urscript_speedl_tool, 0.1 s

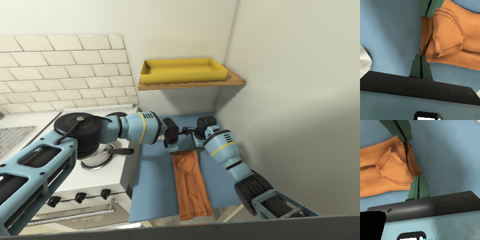R 68 580 429, -28 96 2, -15 -6 99, 2. L -26 581 406, 11 99 7, 14 6 -99, 3. Base. Head -3 40. Camera 1449, 0 64 76, 100 0 0

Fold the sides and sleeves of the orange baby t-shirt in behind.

speedl(in_tool([0.001, 0.023, 0.002, 0.00, 0.00, 0.00]), a=5) # right
rq_move(255) # right
speedl(in_tool([-0.002, -0.026, 0.002, 0.00, 0.00, 0.00]), a=5) # left
rq_move(255) # left
set_base([0.000, 0.000, 0.00])
set_head([0.00, 0.00])
